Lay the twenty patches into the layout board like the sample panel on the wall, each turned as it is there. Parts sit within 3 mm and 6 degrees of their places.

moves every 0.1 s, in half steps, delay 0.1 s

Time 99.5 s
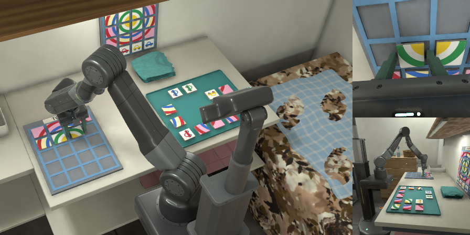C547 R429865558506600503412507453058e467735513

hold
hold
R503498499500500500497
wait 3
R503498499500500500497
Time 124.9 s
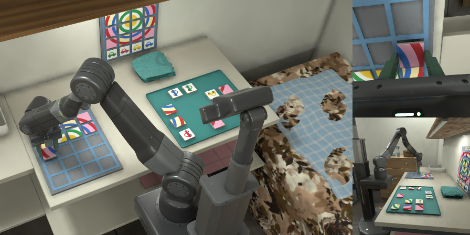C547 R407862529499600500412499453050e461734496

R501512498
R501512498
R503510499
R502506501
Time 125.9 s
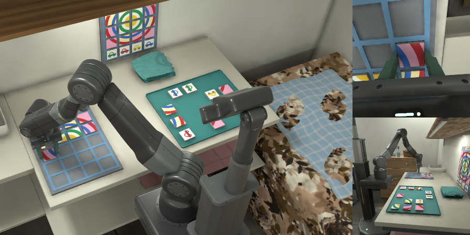C547 R407865529499600500412500453050e459736497

hold
hold
R503478499
R508460502
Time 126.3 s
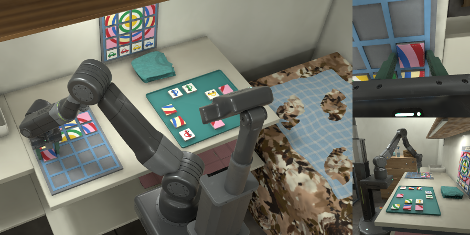C547 R407866529500600500412500453058e459737497

R532444513500502500500
R561442526500506500500
R584452537500510500500
R597472543500514500500
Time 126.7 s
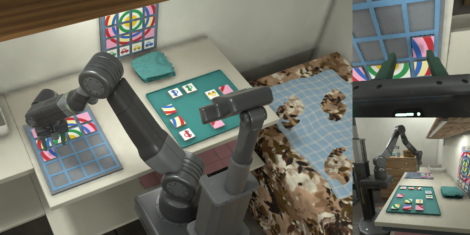C547 R416854533499600500410499456058e467729496

R602486546500518500500
R602494546500524500500
R605498545501528498500
R605498545501530498500
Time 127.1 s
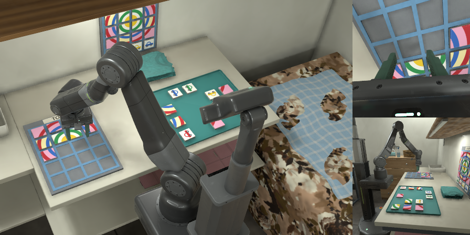C547 R437852542499600500405499470058e479722501

R605498545500532500500
R602498546500532500500
R602498546501532498500
R602500546501532498500
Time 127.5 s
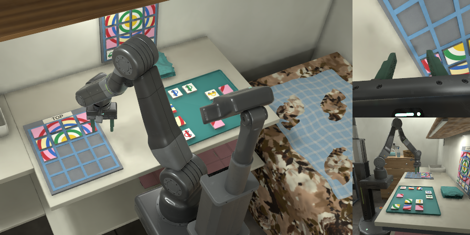C547 R459851552499600500400499493058e490719506

R604500546501532498500
R604498546501532498500
R602498546501532498500
R603500544500532500500
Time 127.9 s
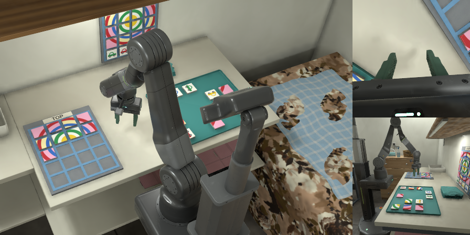C547 R481851562500600500401500517058e499717512

R603500544500532500500
R602498546501532498500
R601498547501532498500
R602500546501532498500
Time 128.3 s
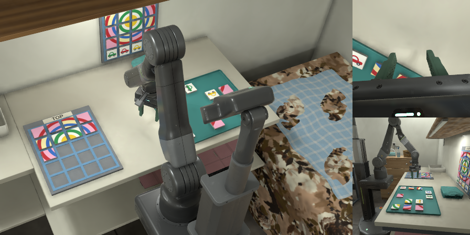C547 R503851572499600500408500539058e509717518

R602500546501532498500
R602498546501532498500
R602498546501532498500
R602500546501532498500
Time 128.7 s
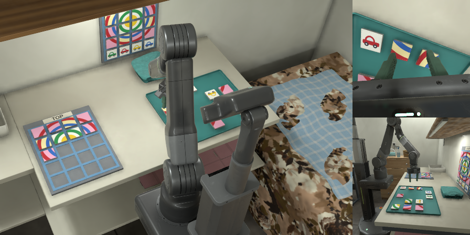C547 R525851582499600500420500560058e519719525

R602500546501530498500
R600498545501530498500
R600498545501530498500
R600500545501530498500
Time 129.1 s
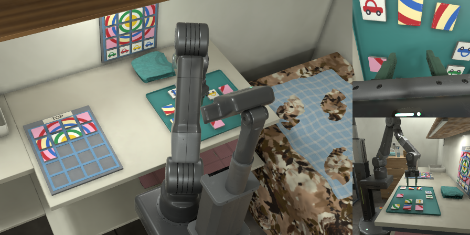C547 R544852590500600500434500575058e530722532

R600504545500524500500
R599510544500520500500
R590522540501514498500
R575532533501510498500
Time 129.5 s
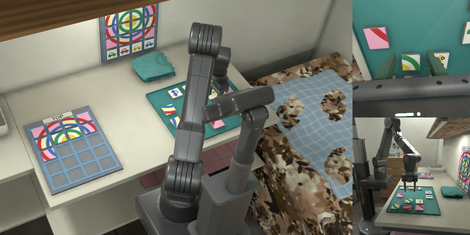C547 R568853602499600499450500587058e541729540

R548534520
R523530508503502499500
R506516501
hold
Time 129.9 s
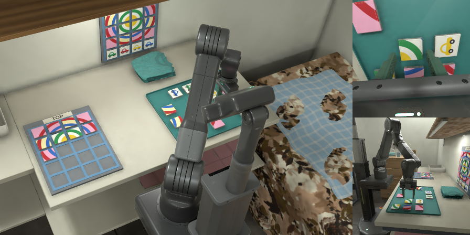C547 R577861606500600500453500588058e547735547

R499498497500500500500
R498498499
hold
hold
hold
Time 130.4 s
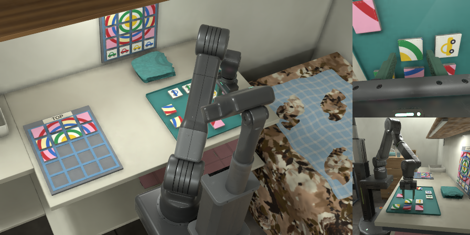C547 R577861606500600500453500589058e548736548

R497498496
R495498496
hold
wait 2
R499506497
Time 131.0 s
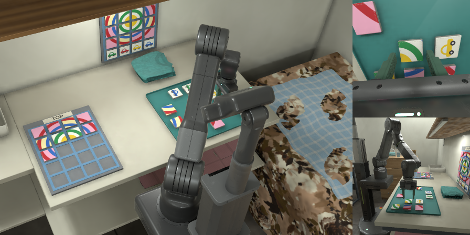C547 R577861606500600500453500588058e547736548

R499514497500502500500
R499520497
R501520498
R499516497
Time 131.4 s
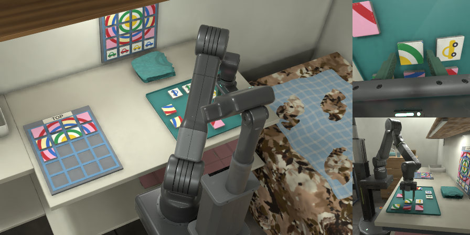C547 R577863606500600500454500589058e548737549

R499510497
R499504497
hold
hold
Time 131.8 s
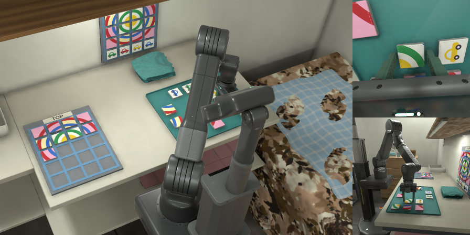C547 R577866605500600500454500589058e548739551

R499498497500500500497
hold
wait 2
R500498500501500498497
hold
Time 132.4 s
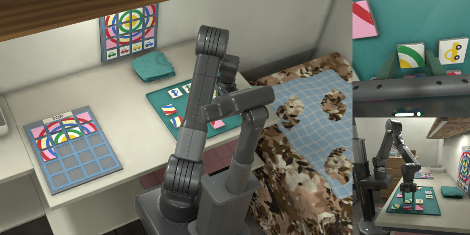C547 R577866605500600500454500589052e548739551

R499498497500500500497
hold
R499498497500500500497
hold
R499496497
R499482497
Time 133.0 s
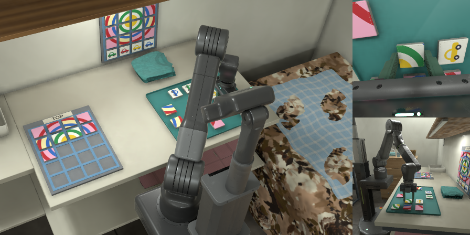C547 R577866605500600500454501589050e548739551

R495464496
R472446485502498501500
R445440472500494500500
R420450463500488500500
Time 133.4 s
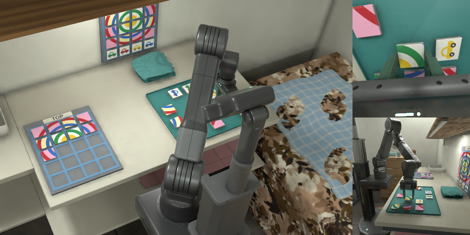C547 R575860604500600500454500589050e546734547

R407470459500484500500
R400486453500478500500
R399494453500474500500
R399498453499470502500
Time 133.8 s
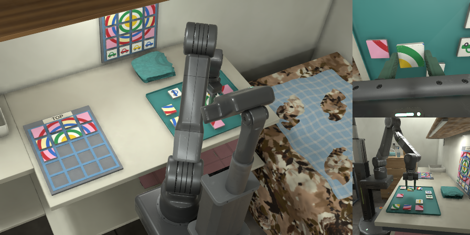C547 R556853596501600500444500583050e535725537

R400498453499468502500
R400498453500466500500
R399498453500466500500
R399498453499466502500
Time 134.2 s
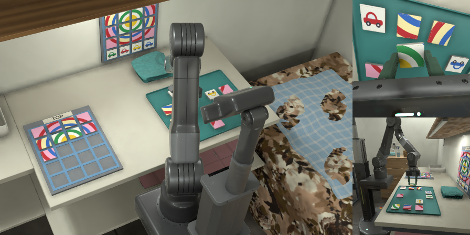C547 R534853586501600500426500567050e524721530

R400500453499466502500
R400498453499466502500
R400498453499464502500
R400500453500464500500
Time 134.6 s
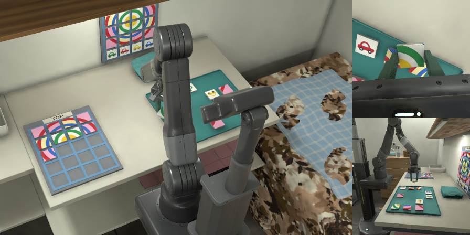C547 R516853578501600500413500549050e514718523

R400500453500466500500
R400498453499466502500
R400498453499466502500
R400498455499466502500
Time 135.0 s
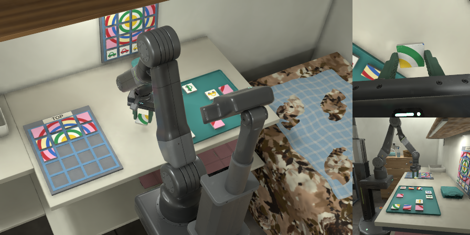C547 R491853567501600500402501522050e504718516

R400498455499466502500
R400500455499466502500
R400500453499466502500
R400498455499466502500
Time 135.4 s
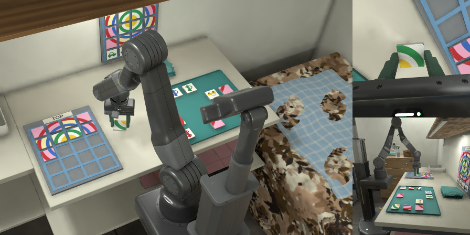C547 R470852557501600500400501496050e495718510

R400498453500466500500
R400500455500468500500
R400500455499468502500
R402506454499472502500
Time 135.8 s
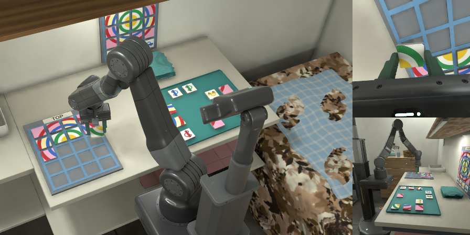C547 R448852547501600500404501472050e485721504

R406510456499478502500
R415522460499484502500
R428530466499488502500
R453534478
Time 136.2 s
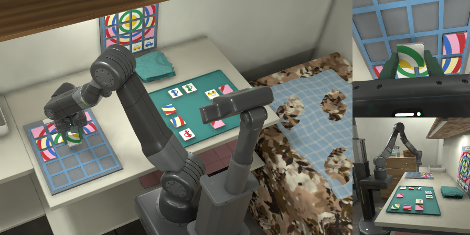C547 R428855538501600500410501456050e474726500

R478530490
R497518496
R503504499
hold
